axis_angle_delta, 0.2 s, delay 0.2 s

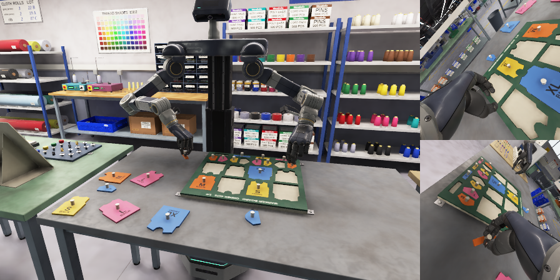R 369 -58 75, 2 -4 -100, 13 99 -4, 4, tips 15 37 124, 24 55 125, 6 55 125, -10 42 58, -22 41 53. L 433 419 117, 0 0 -100, -94 34 0, 22, tips 15 -28 125, 24 -65 125, 6 -66 126, -10 -40 66, -22 -39 59. Base. Camera 1390 342 513, -91 -25 -33, -26 97 -1

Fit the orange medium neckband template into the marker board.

right position: -6.6 6.1 0.0; rotation: -0.01 0.00 1.00 25.7; gripper: 0.0; thumb: 0.1 0.6 -0.2; index: -0.1 -0.4 -0.1; middle: 0.0 -0.2 -0.1; ring: 0.0 0.0 0.0; little: 0.1 0.0 0.1
left position: 0.0 0.0 0.0; gripper: 2.2; thumb: 0.0 0.0 0.0; index: 0.0 0.0 0.0; middle: 0.0 0.0 0.0; ring: 0.0 0.0 0.0; little: 0.0 0.0 0.0
base: 0.0 0.0 0.0
